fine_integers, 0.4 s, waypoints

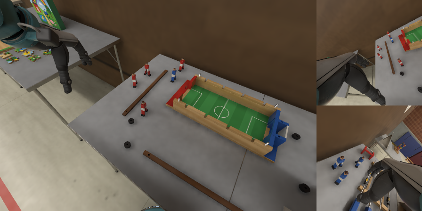R 417 -714 130, 0 1 -100, -44 -90 -1, 70, tips 15 4 124, 21 89 126, 4 89 125. L 447 244 319, -3 0 -100, -100 0 3, 96, tips 15 12 123, 21 -106 124, 4 -106 125. Base. Camera 159 6 559, 63 5 -77, 8 -100 0
41721,-71373,12958,-30501,7145,51,7033,1471,375,12444,2110,8900,12557,354,8915,12546,44741,24432,31864,22077,-22092,-274,9600,1522,1199,12310,2118,-10567,12424,411,-10621,12529,0,0,0

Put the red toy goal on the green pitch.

41425,-73148,11972,-30595,7074,9,7035,1487,361,12436,2104,8890,12543,357,8935,12548,44757,24448,31869,22080,-22090,-279,9600,1522,1199,12310,2118,-10567,12424,411,-10620,12530,-11,20,-1
